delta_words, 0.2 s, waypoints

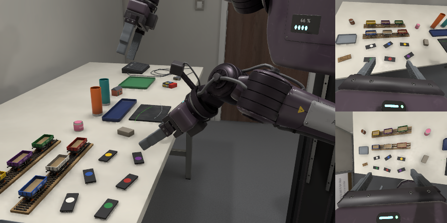R -105 144 811, -34 91 -26, 7 30 95, 110. L -26 296 636, -69 65 32, 41 -2 91, 87. Camera 446, 0 35 94, 100 0 0

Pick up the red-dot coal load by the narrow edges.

R right 1 tipaway 0 L left 56 down 62 away 26 tipnear 4 cw 2 tipright 7
